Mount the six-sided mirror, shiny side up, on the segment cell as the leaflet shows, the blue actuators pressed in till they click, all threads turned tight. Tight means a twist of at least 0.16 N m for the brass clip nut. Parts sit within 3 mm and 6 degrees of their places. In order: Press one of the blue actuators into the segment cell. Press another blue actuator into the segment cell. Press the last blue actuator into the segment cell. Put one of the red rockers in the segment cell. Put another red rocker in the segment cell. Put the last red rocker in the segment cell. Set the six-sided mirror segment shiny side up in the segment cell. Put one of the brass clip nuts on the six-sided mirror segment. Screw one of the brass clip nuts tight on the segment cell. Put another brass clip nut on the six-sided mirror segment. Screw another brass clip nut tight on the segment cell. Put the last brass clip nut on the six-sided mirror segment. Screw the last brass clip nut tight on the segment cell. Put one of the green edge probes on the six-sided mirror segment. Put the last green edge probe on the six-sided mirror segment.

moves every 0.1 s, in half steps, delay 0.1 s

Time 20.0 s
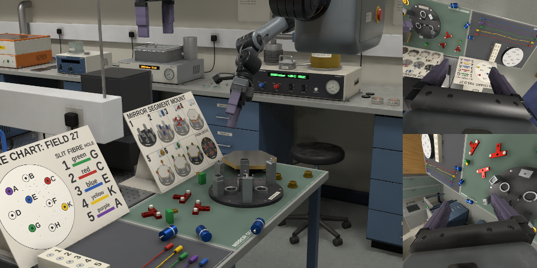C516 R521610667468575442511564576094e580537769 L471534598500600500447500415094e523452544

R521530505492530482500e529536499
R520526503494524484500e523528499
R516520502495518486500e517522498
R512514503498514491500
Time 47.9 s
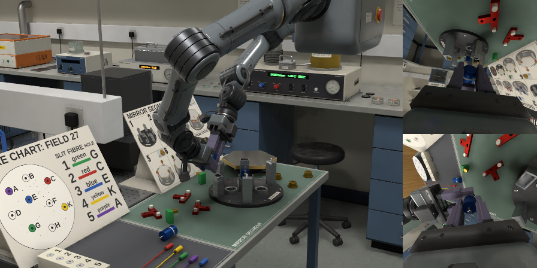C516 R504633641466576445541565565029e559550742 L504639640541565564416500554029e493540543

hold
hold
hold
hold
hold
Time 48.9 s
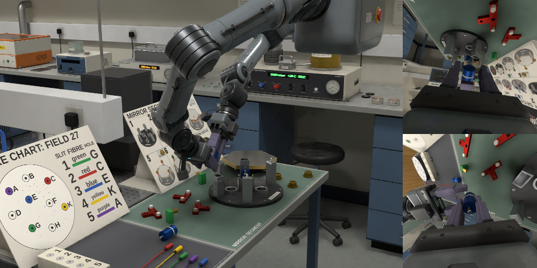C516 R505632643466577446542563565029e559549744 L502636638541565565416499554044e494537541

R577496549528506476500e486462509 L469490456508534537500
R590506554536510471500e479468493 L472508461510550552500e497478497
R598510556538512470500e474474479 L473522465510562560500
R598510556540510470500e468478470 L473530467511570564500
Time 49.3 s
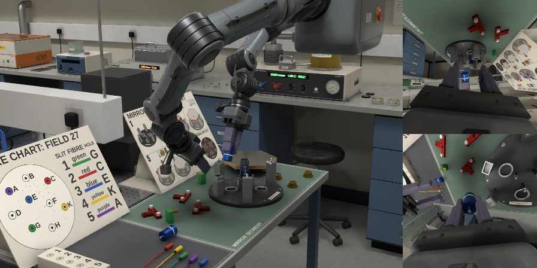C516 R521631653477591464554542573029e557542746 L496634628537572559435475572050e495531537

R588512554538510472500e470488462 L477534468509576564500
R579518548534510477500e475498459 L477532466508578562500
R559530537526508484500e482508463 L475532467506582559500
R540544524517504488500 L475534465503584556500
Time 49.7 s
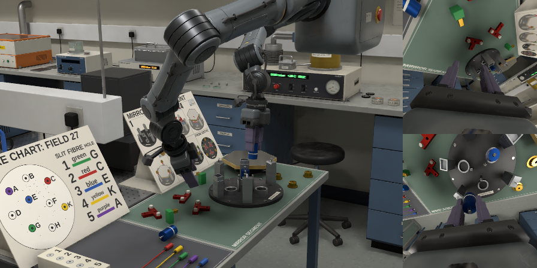C516 R538633663492599488565514575029e552540739 L491640622531582548491453588050e494530539

R521558513510502492500 L474530469500586551500
R509566504 L475530467497588547500
R502568500 L475530467496592542500
R502566500 L475532465495594540500
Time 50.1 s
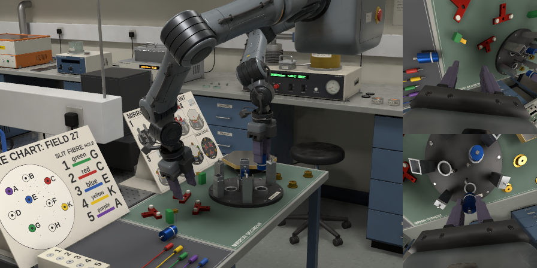C516 R546645668500600500567500574029e552546735 L485647614520593531569465563050e492531542

R500552500 L475530465492594535500e482500524
R500534500 L477530466488594532500
R500516502 L472528469485594527500
R500504500 L477528468484592523500
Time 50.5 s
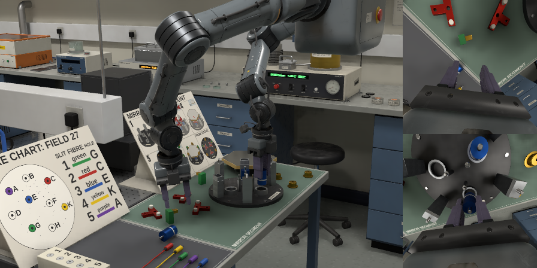C516 R546657668500600500567500574029e554552733 L479654606509599515600491501050e488532546

L479522475486576517500
L487516478487554509500
L494508490493530504500
hold
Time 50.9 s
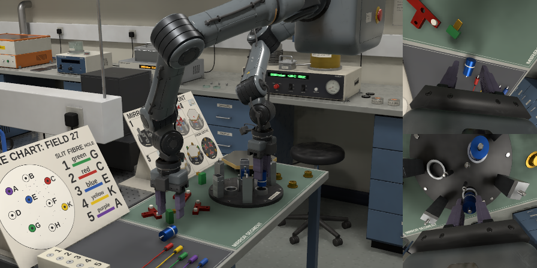C516 R546658668500600500567500574029e554553732 L475659600501600501585500447050e485533551

hold
hold
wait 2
R500504500
R500510500
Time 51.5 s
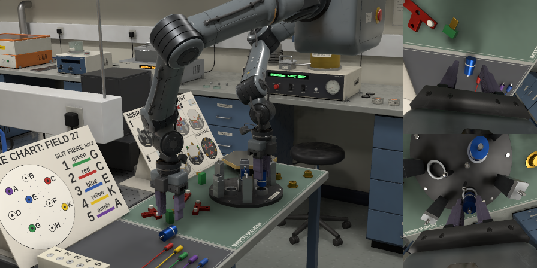C516 R546658668500600500567500574029e554553733 L475660600500600500582500443050e485533552

R500516500
R500520500
R500522500
R500522500
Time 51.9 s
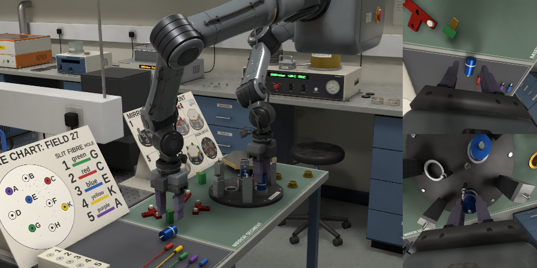C516 R546661668500600500567500574029e555554732 L475660600500600500582500443050e485533552

R500520500
R500518500
R500518500
R500520500 L500500500
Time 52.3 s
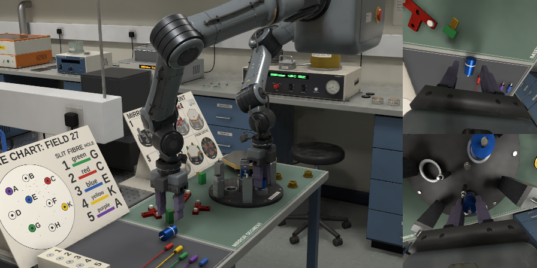C516 R546665667500600500567500574029e556556731 L475660600500600500582500443050e485533552

hold
hold
R500510500
R500504500
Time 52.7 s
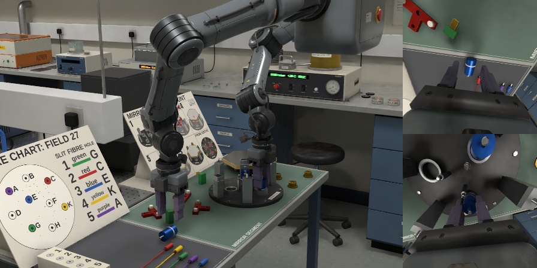C516 R546665667500600500567500574029e556556730 L475660600500600500582500443050e485533552

R500496500
R500490500
hold
hold
hold
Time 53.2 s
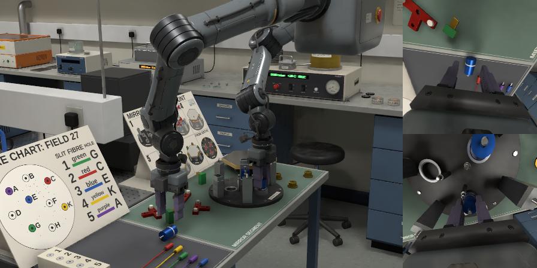C516 R546665667500600500567500574029e556557731 L475659600500600500582500443050e485533552

R500494500 L500514500
R500498500500500500510 L502530500
R500500500 L504548501
Re495494497 L504558499
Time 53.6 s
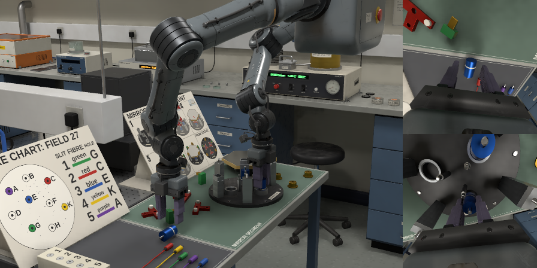C516 R546665667500600500567500574029e556556731 L475662600500600500582500443050e485535553

L504550499
L502534499502500500460
L500518500500500500460
L500506500500500500460
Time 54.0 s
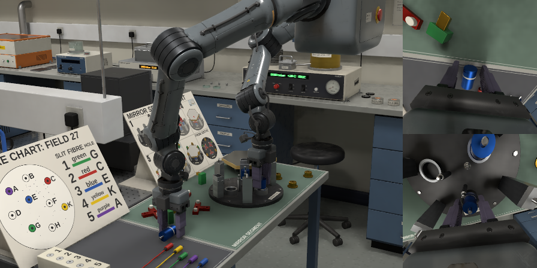C516 R546665667500600500567500574039e555556730 L476673600500600500582500443050e485541558

R500500502
L500498498500500500460
L500498500500500500469
L500496500
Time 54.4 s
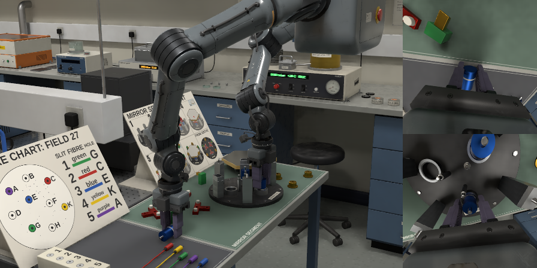C516 R546665667500600500567500574039e555556730 L476674600500600500582500443029e485542558

L500476500
L500454500500496500500
L503434507502486499500
R500496500 L509428514505472495500
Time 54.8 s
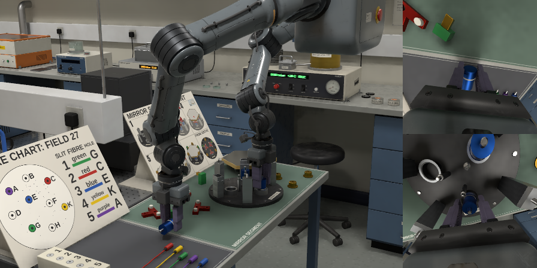C516 R546665668500600500567500574039e555556730 L476667600500600501584500445029e485538555

R500480500 L517442523511450490500e509472471
R500460500 L523458532514428485500e510482476
R498432500 L526472539515416479500e511494480
R496412499 L529480542514410475500
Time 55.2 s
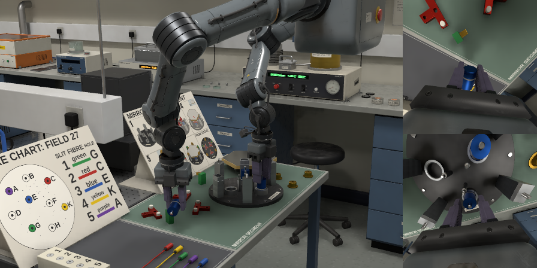C516 R546658668500600500567500574039e554553732 L480655606507599510599495486029e487532548

R485410492495498505500 L529482544511406470500
R473420485487496509509 L529482542508406465500
R452432476478494513500 L529480544507408461500
R432442465469492519500 L529480544504410458500
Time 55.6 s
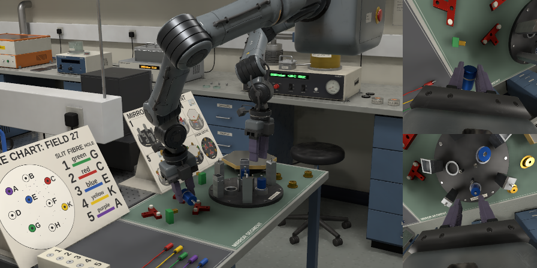C516 R541640665495600493565509575039e552544737 L487651615517595527581471551029e490533545

R418452458463490524500 L529480542501412453500
R413456452460488530500e534496547 L531480542499414451500
R409456452458488531500e535504541 L529480542496414446500
R410456456460488532500e533512533 L529480544495418443500
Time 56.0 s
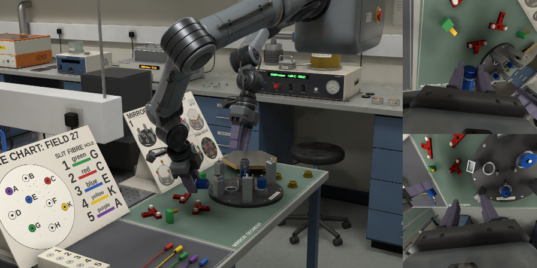C516 R523629656478591465555541573048e557541747 L493646625527586542518452586029e492535543

R428466466469492528500e526516521 L529480542494422441500
R450476476478496522500 L530478540491424436500
R475488486487498511500 L530478540488426431500
L527478541487432433500
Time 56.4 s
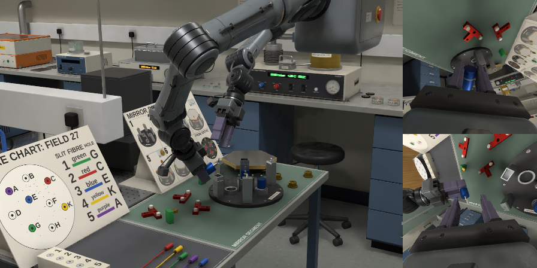C516 R510622649466577447542563565048e562543752 L500642634536575556447467578029e493537543

L523482534489446444500
R500500500 L517488523492464457500e499506504
L507494512495480476500
L499496504499494494500
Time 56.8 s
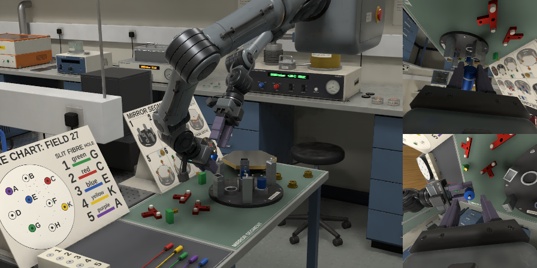C516 R509622649465576446541564564048e563544752 L504639640541565564416499554029e494540543

hold
L500500498
R500502500
R494510492
R488522483
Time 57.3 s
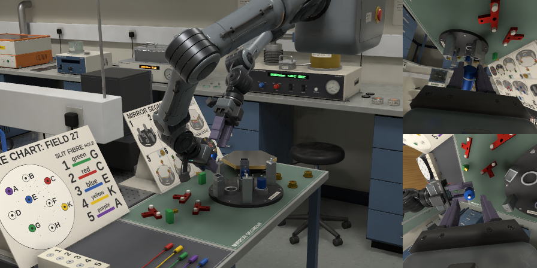C516 R509622649465576446541565564048e563544752 L504639641541564565416500554029e494540543

R482536473
R479544468
R482538471
R488528481500500500460
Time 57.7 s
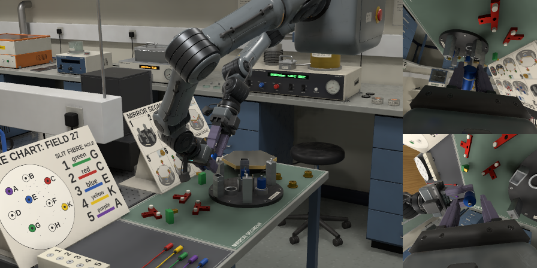C516 R505629644465576446541565564048e560549746 L504639640541564565416500554029e494540543

R494514492500500500460
R497504497500500500460
R500500500500500500460
R500500500500500500470
